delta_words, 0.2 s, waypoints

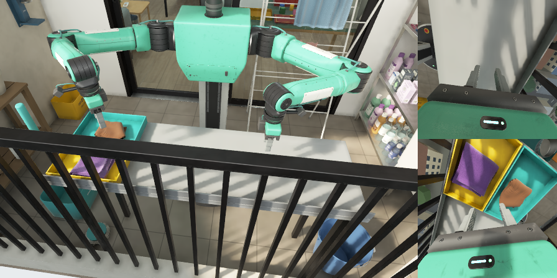R -390 646 743, 0 100 -1, -52 1 85, 56. L 220 698 678, 1 100 0, -9 0 -100, 35. Base. Camera 829, 1 71 71, 100 -1 0

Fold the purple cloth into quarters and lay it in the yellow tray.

R left 6 up 34 away 27 cw 15 L up 1 tipaway 0 B500500500
